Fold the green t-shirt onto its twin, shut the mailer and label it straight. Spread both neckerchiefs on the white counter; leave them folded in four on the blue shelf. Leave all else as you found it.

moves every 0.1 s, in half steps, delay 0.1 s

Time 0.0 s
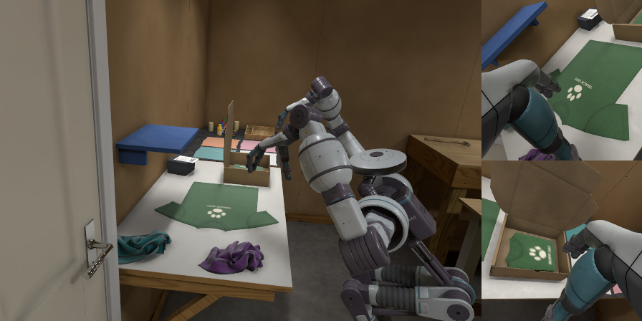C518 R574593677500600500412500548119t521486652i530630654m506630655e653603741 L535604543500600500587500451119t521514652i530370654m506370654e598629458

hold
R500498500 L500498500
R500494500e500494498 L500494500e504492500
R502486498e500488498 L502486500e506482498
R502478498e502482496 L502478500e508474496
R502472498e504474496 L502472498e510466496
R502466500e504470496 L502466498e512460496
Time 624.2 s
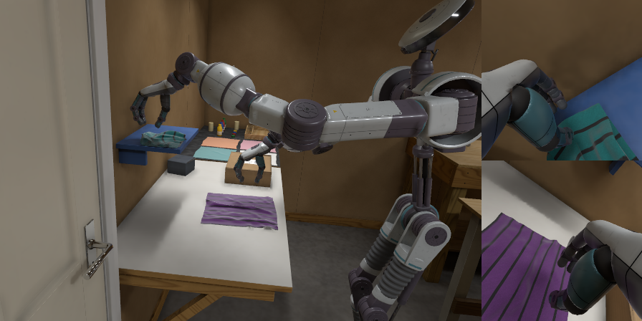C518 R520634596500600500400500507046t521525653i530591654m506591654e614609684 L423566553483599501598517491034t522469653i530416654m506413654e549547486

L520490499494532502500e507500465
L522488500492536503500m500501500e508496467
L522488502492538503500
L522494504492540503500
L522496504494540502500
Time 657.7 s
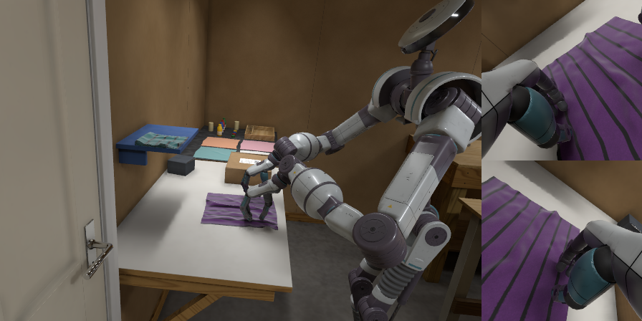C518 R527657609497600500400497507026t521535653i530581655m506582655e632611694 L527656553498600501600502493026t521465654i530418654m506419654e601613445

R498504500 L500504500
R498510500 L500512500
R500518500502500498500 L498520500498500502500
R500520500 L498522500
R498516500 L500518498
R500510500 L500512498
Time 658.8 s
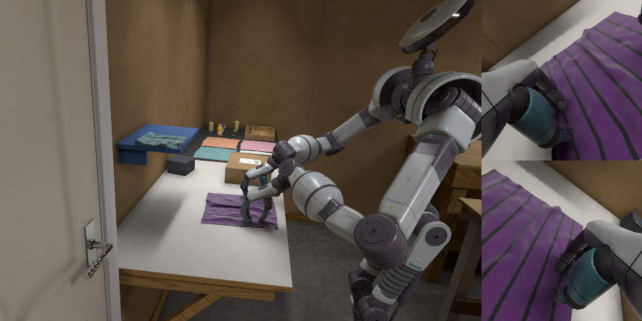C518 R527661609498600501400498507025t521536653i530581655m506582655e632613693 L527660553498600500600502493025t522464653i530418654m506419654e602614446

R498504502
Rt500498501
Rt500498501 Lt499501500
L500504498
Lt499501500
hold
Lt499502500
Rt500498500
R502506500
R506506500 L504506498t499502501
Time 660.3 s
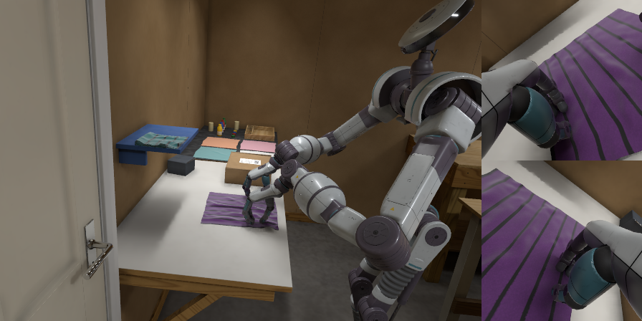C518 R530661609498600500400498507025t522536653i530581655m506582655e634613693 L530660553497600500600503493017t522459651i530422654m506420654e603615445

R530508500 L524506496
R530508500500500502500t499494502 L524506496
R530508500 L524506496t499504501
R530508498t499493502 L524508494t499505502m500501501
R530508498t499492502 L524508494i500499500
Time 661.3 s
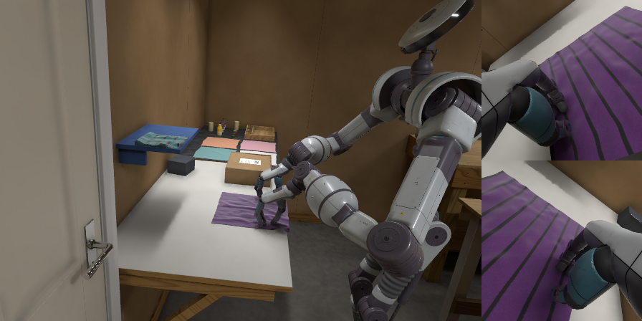C518 R545661608497600500400497507027t521534653i530581655m506582655e643613697 L542660551497600500600503492015t522457652i530421654m506422654e610616440

R528508498 L524506496m500501500
R526508498 L522508496
R524506498 L520508497
R520506501 L516506497
R514508501 L512506497
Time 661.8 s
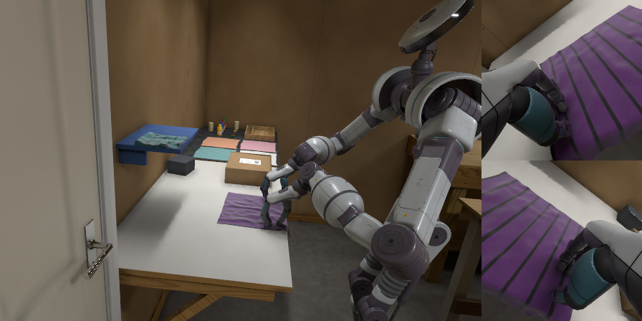C518 R551660607497600500400497507028t521533653i530581655m506582655e647613699 L547660550497600500600503492015t522457652i530421654m506422654e612616439

R508508501 L508508497
R506506500t500495501
R504506500t500496501
L502506500
Rt500497500
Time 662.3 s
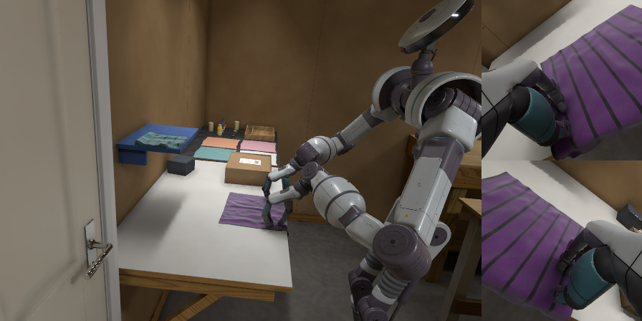C518 R552660607497600500400497507028t521533654i530581655m506582655e648613699 L548660550497600500600503492015t522457652i530421654m506422654e613616438

hold
hold
hold
Rt501498501
hold
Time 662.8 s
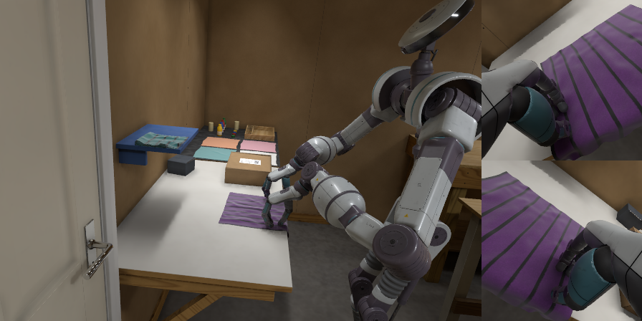C518 R552661607497600500400497507028t521533653i530581655m506582655e648613699 L548660550497600500600503492015t522458652i530421654m506422654e613616438

Rt501499501
Rt501499500
hold
Rt501499500
hold
L504506500
R502506500t501500501 L508508499
R504508500 L512508497498498498500
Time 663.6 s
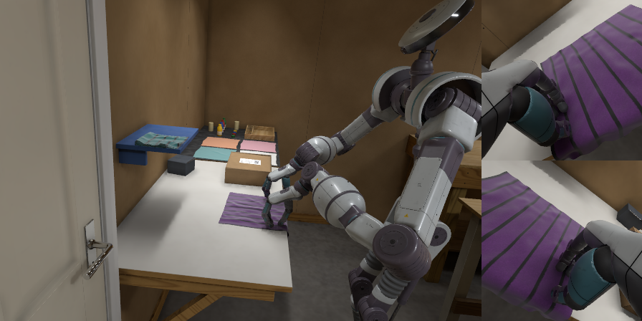C518 R552661607498600500400498507028t521533653i530581655m506582655e648613699 L548660550497600500600503492015t522458652i530421654m506422654e613616438

Rt501500500 L516508497
R506508502500498500500 L518508499500498498500
R506506502 L518508499500498496500
R504506500 L516508499
R504506500 L512506499
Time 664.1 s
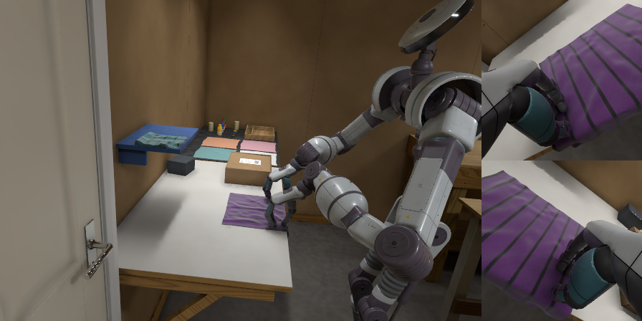C518 R553661607498600500400498506024t522537653i530581655m506582655e649612700 L551660550499600500600501494016t522458652i530421654m506423654e615617438

Rt500496501 L510508499
hold
hold
Rt500495501
Rt499495501
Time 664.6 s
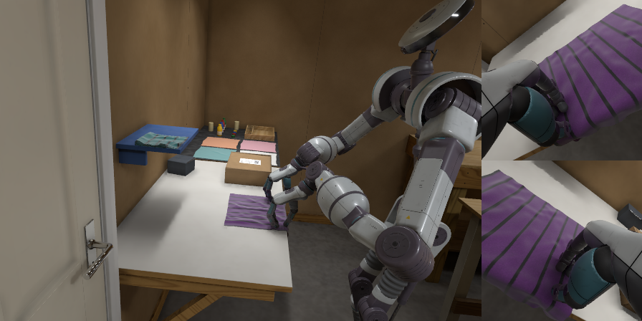C518 R554661607498600500400498506024t522537653i530581655m506582655e649612700 L553660550499600500600501494016t521459652i530421654m506423654e615617438

Rt499494501
hold
R502508500
Rt499494502
hold
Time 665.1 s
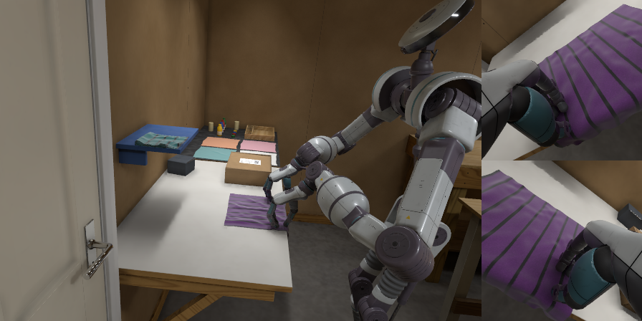C518 R554661607498600500400498506025t522536653i530581655m506582655e649612700 L553660550499600500600500494016t521459652i530421654m506423654e615617438

Rt499493502
Rt499493501
Rt499492501
R502504500 L502504498
R502494500 L502492498
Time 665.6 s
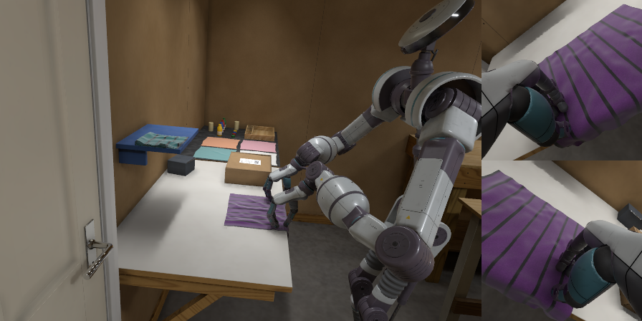C518 R554661607498600500400498506025t522536653i530581655m506582655e649612700 L553660550500600500600500494016t521459652i530421654m506423654e615617438

R502482500 L500480500
R500472500t500499500 L498470500m500498500
R500474500t501504499 L500474500t500503500i500498500m500496500
R500486500t501505499 L502488500
hold
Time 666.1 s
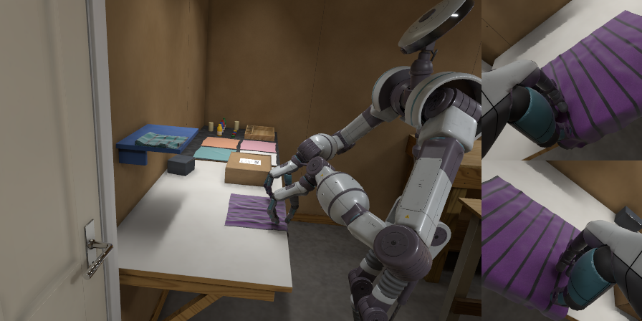C518 R554656607497600500400497506031t521530654i530581655m506582655e648611700 L553655549500600500600500494022t521463653i530421654m506421654e614617438

Rt500502500 L500502500
hold
Rt500501500
hold
hold
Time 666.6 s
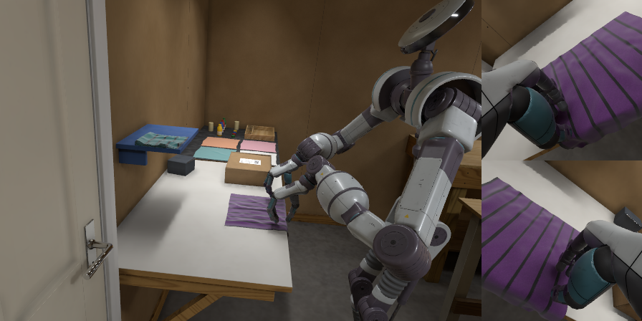C518 R554655607497600500400497506027t521534654i530581655m506582655e648611700 L553655550500600499600500494025t521465653i530419654m506419654e614617438

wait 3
R504494500500498502500 L502494500500500504500t500501500i500499500m500499500
R506486502501498508500t500497500i500504500m500503500 L504486500501500508500t500505500i500495500m500496500
R510480501501500514500t500493500i500507500m500507500 L508480497501500512500t500508500i500492500m500492500
R514478501501500516500t500490500i500510500m500510500 L510478497501502516500t500511500i500490500m500490500
R516476501501498520500t500489500i500511500m500511500 L512476499501502520500t501511500i500489500m500489500
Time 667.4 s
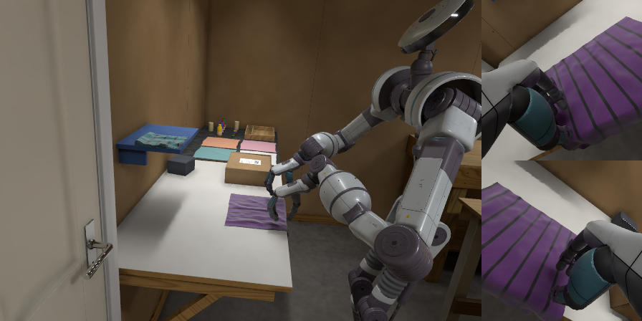C518 R555652607492600501400492506033t521532654i530585655m506585655e650610702 L554652549495600500600505494034t521469653i530415654m506415654e615616438

R518474503502498522500t500489500i500511500m500511500 L512474497502502524500t501511500i500489500m500489500e517494481
R524476502500498526500t500489500i500511500m500511500 L516476497502502528500t500511500i500489500m500489500e522494478
R526476502502500530500t500491500 L522478494502502530500t500508500
R532482502503500534500e555490516 L528484496502504532500
R538490501501498536500 L530488494503504536500
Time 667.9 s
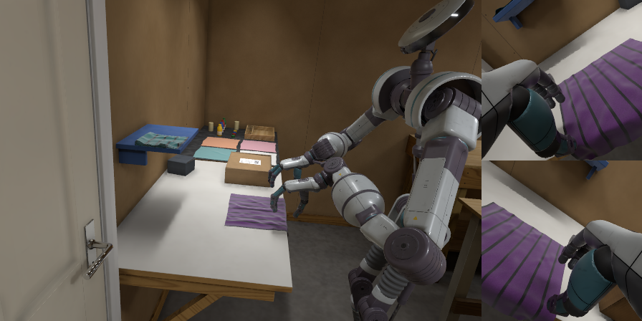C518 R559645608471596501404471504066t521515654i530602655m505602655e660608705 L556645549473596502596527492067t521486653i530398654m506398654e620616433

R542500503501498536500 L534498493505504538500
R548510502501498536500 L540508493505504538500
R554520500501498538500 L548518492505502538500
R560530500501496538500 L556528494505502538500e563508483
R562540499503496538500e570500493 L560536492503502538500e559506486
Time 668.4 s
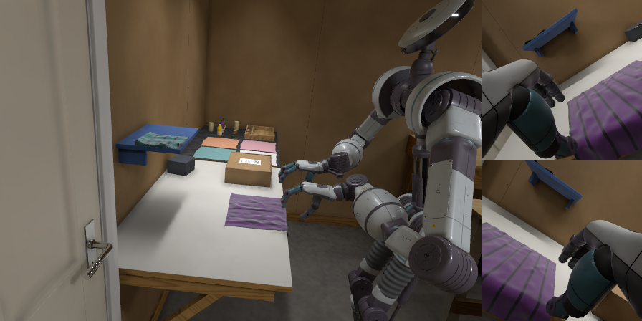C518 R569644608442581501419442503070t521513654i530603655m505603655e679606708 L564644547443582507582557491070t521487653i530397654m506397654e635616426

R558544500501498538500e557504488 L556542492503504538500e554508492
R546544501501498538500 L548546494505504538500e544512501
R536548501501498538500 L540548495505502538500e533516508
R526552502501498538500 L530550496505502538500
R522558502499496536500 L522556496505502538500
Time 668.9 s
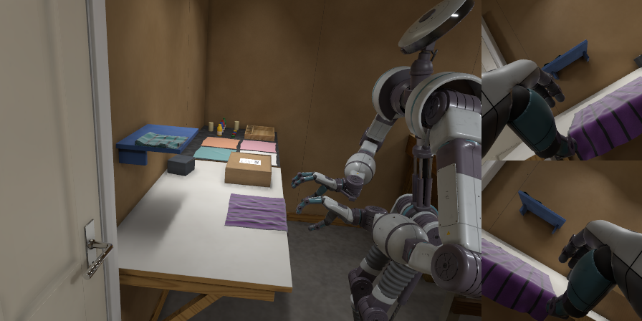C518 R581653608418557500443418500070t521512654i530603655m505603655e693608705 L577653545420558511558581492070t521487653i530397654m506397654e648619425

R516562501499496536500 L518562497505504538500
R512560501501498536500 L514560497507504538500
R508552501501498536500 L510554497507504536500
R506542502499498536500 L508544497507502536500
R502532502499498536500 L502534500505502536500
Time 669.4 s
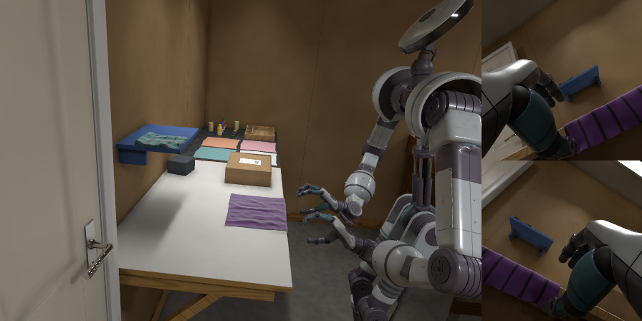C518 R585666609404527497473404499070t521512654i530603655m506603655e693618695 L581666545405527516527596496070t521487653i530397654m506397654e650626433

R498526500499498536500 L498526500507502536500
R492520501499498536500 L492520501507500536500
R488518501499498534500 L490518501507500534500
R486516501496500532500 L488516501506500532500
R486514501496500530500 L486514501506502530500e486524549
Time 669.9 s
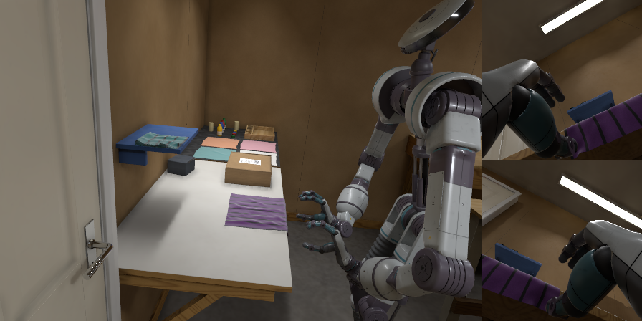C518 R585671609400493494507400500070t521512654i530603655m506603655e686629683 L580671545402493519494600502070t521487653i530397654m506397654e647634445

R484510501498500528500 L482510501506500528500e499524546
R482508501500500524500 L484508501504500524500e511524543
R486508501499500520500 L488508501503500520500e511522537
R486502503499500518500 L486504499503500518500e502516532
R488504501499500514500 L488504501503500514500
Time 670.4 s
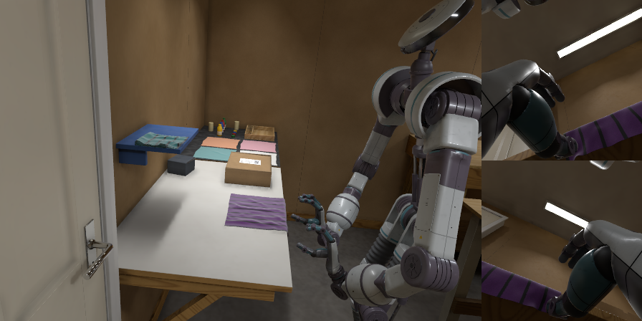C518 R582673609405469493531405502070t521512654i530603655m506603655e677637673 L577673545407469520469595506070t521487653i530397654m506397654e647640457

R488502501499500510500 L490502501503500510500
hold
hold
R500500500500502500500 L500500500
hold
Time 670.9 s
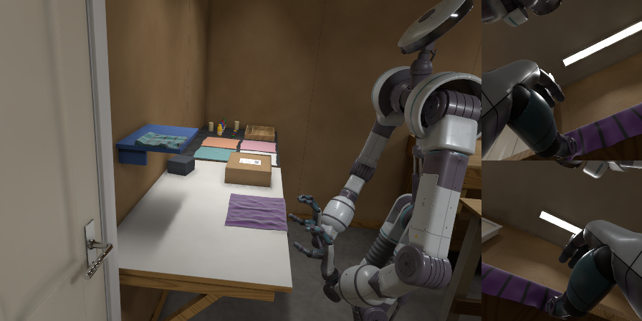C518 R580673609408462493538408503070t521512654i530603655m506603655e673639669 L575673545410461519462592508070t521487653i530397654m506397654e645642461

R500500500
hold
hold
R498502500 L498502500
R494502500 L496504500
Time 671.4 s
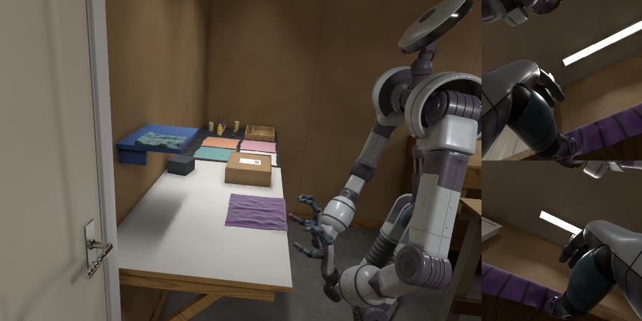C518 R580673609408462493538408502070t521512654i530603655m506603655e673639669 L575673545410462519463592508070t521487653i530397654m506397654e645642461

R490504501 L492508501500500502500
R488504501500500502500 L488510501
R484504501 L486510501
R482504501 L484508501
R480502501 L482506501
